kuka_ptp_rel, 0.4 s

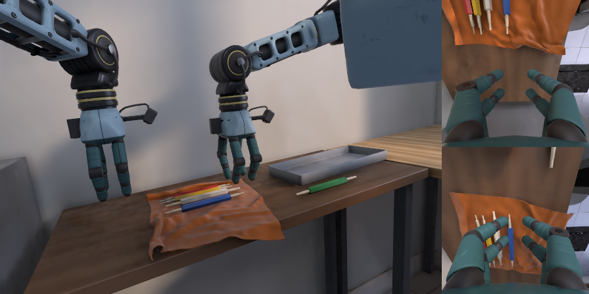R joints 91 8 -106 92 -90 74 92, 412 42 61, 1 1 -100, -99 16 -1, 21, tips 19 -19 131, 19 19 131, -19 19 131, -19 -19 131. L joints 105 64 -117 110 -89 75 -144, 444 284 91, 0 0 -100, -99 15 0, 37, tips 19 27 131, 19 -27 131, -19 -27 131, -19 26 131. Torso joints 639. Base. Camera -17 326 216, 85 -49 -18, -51 -85 -11

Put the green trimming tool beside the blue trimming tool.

R: PTP_REL {A1 3.22, A2 18.00, A3 -3.37, A4 21.52, A5 -4.42, A6 -0.86, A7 3.69}
R: GRIP(21.2)
L: PTP_REL {A1 -0.02, A2 0.10, A3 -0.02, A4 -0.04, A5 0.00, A6 -0.05, A7 -0.14}
L: GRIP(37.1)
